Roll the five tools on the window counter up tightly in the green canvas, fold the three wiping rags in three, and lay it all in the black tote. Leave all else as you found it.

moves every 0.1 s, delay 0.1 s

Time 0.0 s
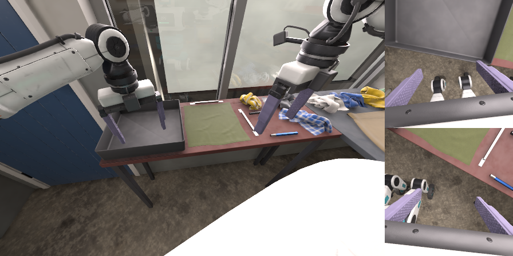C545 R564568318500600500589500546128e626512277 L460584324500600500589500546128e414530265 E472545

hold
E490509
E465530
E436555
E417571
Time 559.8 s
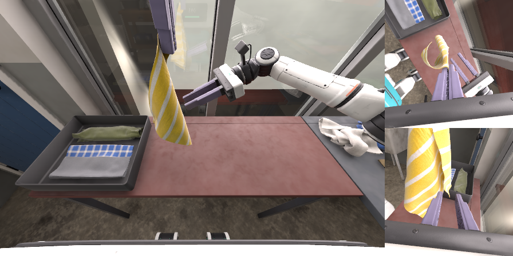C548 R496569336411542485483500599030e603545288 L490524321500598521527480594002e428472266 E500549

R496509498499504507500
R495508498499505506500
R494507498499505506500e505518492
R494506498499504506500e503520492
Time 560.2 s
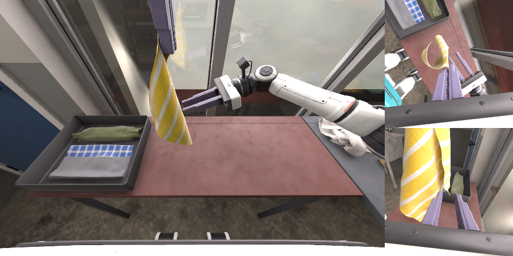C548 R494573335406533491490500600030e606552284 L490524321500598521527480594002e428472266 E500549

R494506499500504506500
R493506499500504505500
R491505499499503504500
R490503499500503504500
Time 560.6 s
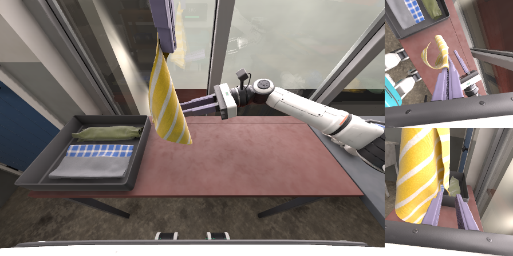C548 R491576334403525497497500600030e607559281 L490523321500598521527480594002e428472266 E500549

R490501499500502503500
R491500499
R491500500
R491500500
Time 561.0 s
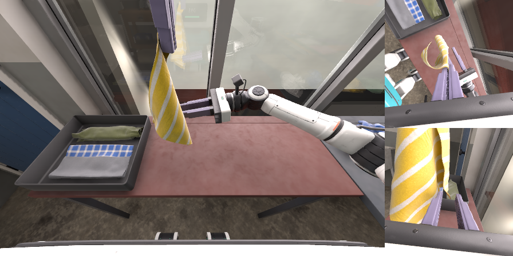C548 R487576334402521499499500600030e606562281 L490523321500598521527480594002e429472266 E500549

R491499500
R492499500
R493499500
R494498500
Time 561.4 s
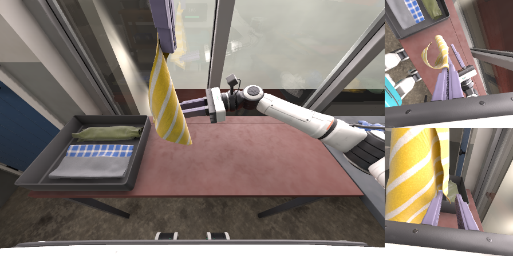C548 R483576334402521499499500600030e603562283 L490523321500598521527480594002e429472266 E500549

R496499500
hold
hold
hold
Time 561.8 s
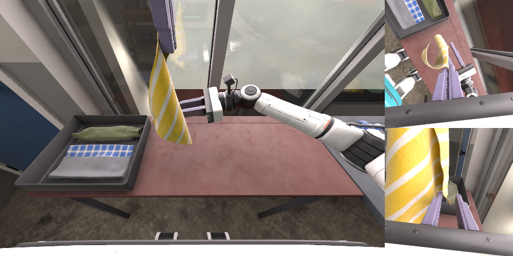C548 R481576334402521499499500600030e602562283 L490523321500598521527480594002e429472266 E500549

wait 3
R499499500500500500496
R498498500500500500492
R497498500
hold
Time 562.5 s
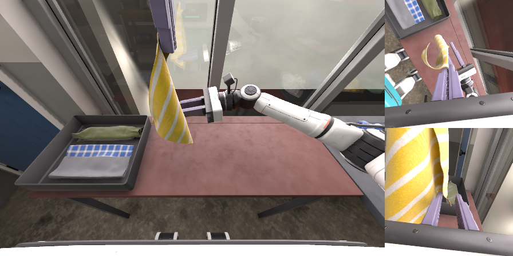C548 R481575334402521499499500600030e602562284 L490523321500598521527480594002e429472266 E500549

R499500500
R500500500500500500492
hold
hold
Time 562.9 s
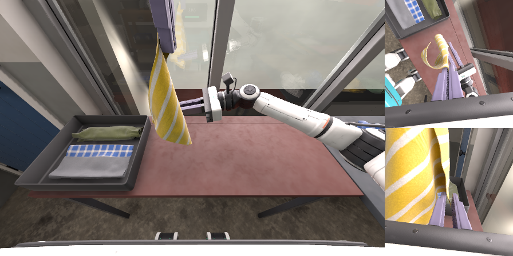C548 R480575334402521499499500600014e602562284 L490523321500598521527480594002e429472266 E500549

hold
R500500500500500500493
R500500500500500500493
R500500500500500500495
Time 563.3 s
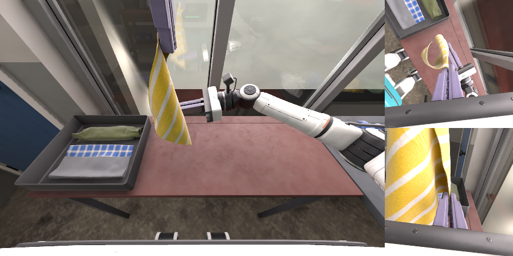C548 R480575334402521499499500600004e602562284 L490523321500598521527480594002e429472266 E500549

hold
hold
hold
hold
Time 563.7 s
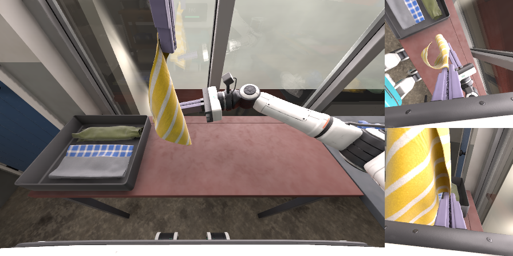C548 R480575334402521499499500600002e602562284 L490523321500598521527480594002e429472266 E500549

hold
hold
hold
hold
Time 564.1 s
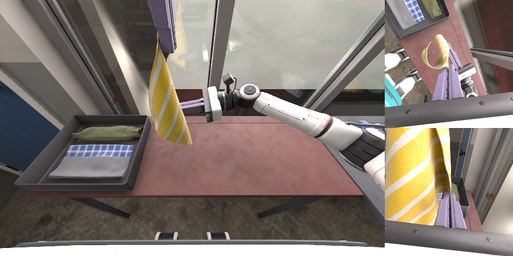C548 R480575334402521499499500600002e602562284 L490523321500598521527480594002e429472266 E500549

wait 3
R508500500500500497500 L499500500500499499500
R516500499500501494500e513483498 L499500499499499498500
R519499499500501493500 L499500498499499497500
R518499498500500493500 L498501498499499497500
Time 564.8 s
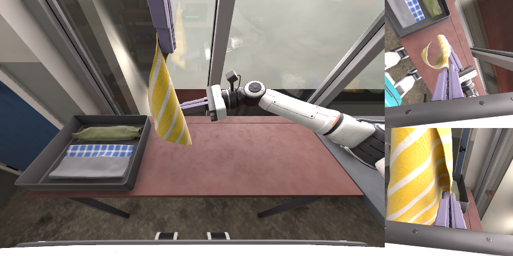C548 R485575334403526500500500600002e605558283 L490523321502598520526480594002e428472266 E500549

R518499498500500493500 L498501498499499497500
R518500498500500493500 L499501498499499498500
R518500497500500493500 L499501498500499498500
R517499497500500493500 L498501498500499497500
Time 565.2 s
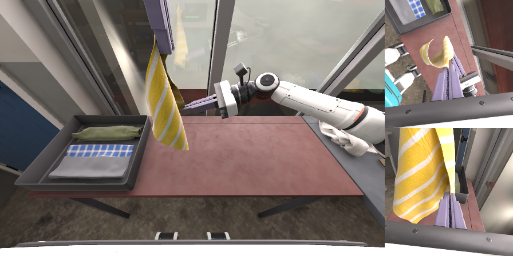C548 R493574333407536500501500600002e610552281 L489524320505598519524480595002e425472266 E500549

R516498496500500492500 L497501497499499496500
R517498496500500490500e509478496 L498502497498498496500
R517498496500500490500 L498502497498498495500
R517497495500500490500 L497502496498499495500
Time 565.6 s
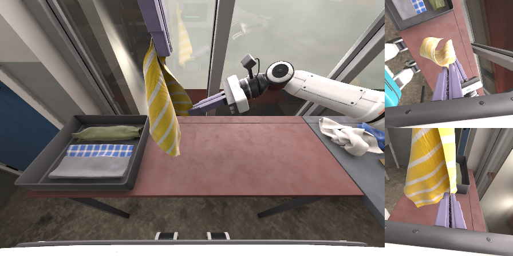C548 R500573331412548501501500600002e614544279 L488524319511598518521480596002e421473265 E500549

R516497494500500490500 L497503496498499495500
R516496494500500490500 L498503496498498495500
R516496493500500490500 L498503495498498496500
R516495492500499490500 L497503495499499496500
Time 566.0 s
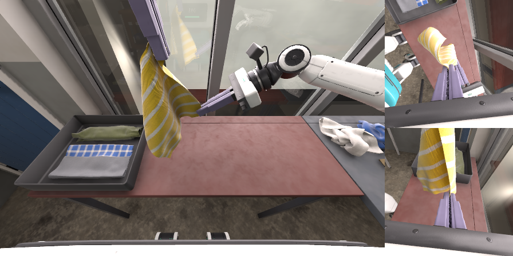C548 R507572328420561501502500600002e616537277 L487525317518597515517482597002e415475265 E500549

R516495493500499489500 L497504494499499495500
R515495493500500489500 L498504494498498495500
R515495491500500489500e501482497 L498505494497498495500
R516495490500500489500e502483496 L498505494497499494500
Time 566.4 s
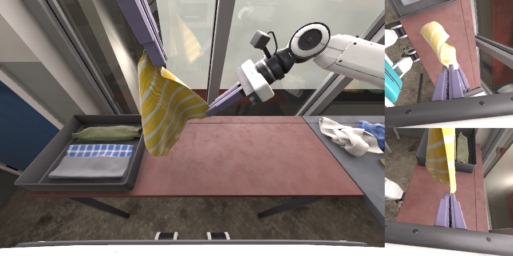C548 R514570325431573501501500600002e618531276 L486527315524596513514483598002e409477264 E500549

R515494490500500489500e500483497 L498506493498499494500
R515494488499500489500 L498507492498498494500
R515492488500499489500 L498507492497498494500
R515492487500499489500 L498507492497498494500
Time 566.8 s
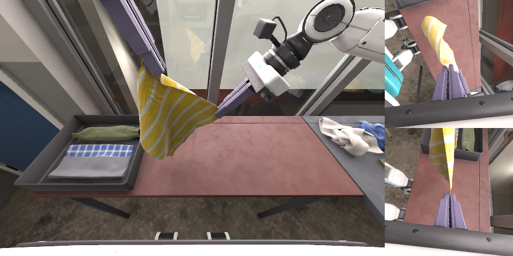C548 R521567320444583501502500600002e618523274 L485530311533594510511485598002e402480263 E500549

R514493486499500489500 L499508491497499494500
R513493487500500489500 L499509490497499494500e485507494
R512492487500500489500 L499509491498498494500
R511492487500500489500 L498508491498498494500
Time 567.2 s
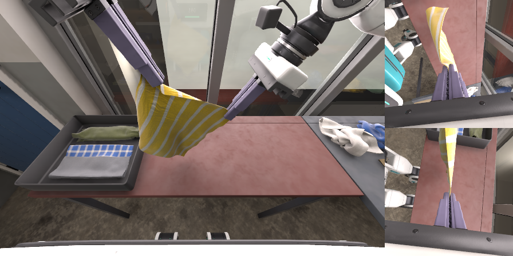C548 R527564314458591501501499600002e617518273 L485534307542591507507489599002e396484261 E500549

R510493487500500489500 L498508491497499495500
R509493486499500490500 L499509491497499495500
R509492486499500491500 L499510490497499495500
R509492486500500491500 L498510489497499496500
